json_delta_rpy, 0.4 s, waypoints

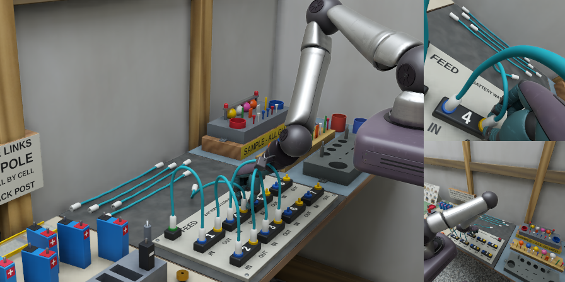R 444 61 59, 6 -1 -100, 99 -9 6, 3, tips 15 34 125, 17 59 127, 7 45 62, -10 43 56, -22 42 51. Base. Camera -197 1218 714, 51 -79 -35, -83 -55 3

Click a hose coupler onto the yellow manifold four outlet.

{"arm": {"position": {"x": -0.3, "y": 0.0, "z": 2.5}, "grip": 0.00, "thumb": {"thumb_x": 0.0, "thumb_y": 9.8, "thumb_z": -3.1}, "index": {"index_x": 1.5, "index_y": -13.7, "index_z": -4.3}, "middle": {"middle_x": -1.0, "middle_y": 0.0, "middle_z": 2.2}, "ring": {"ring_x": -0.3, "ring_y": 0.3, "ring_z": 0.3}, "little": {"little_x": 1.0, "little_y": -1.0, "little_z": 1.0}}, "base": {"forward": 0.0, "left": 0.1, "turn_left": 0.0}}
